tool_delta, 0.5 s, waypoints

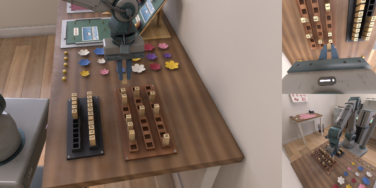R -37 505 631, 1 100 0, -98 1 -18, 13. Camera 611, 2 68 73, 100 -3 0

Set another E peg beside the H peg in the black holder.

R591654504500500500487
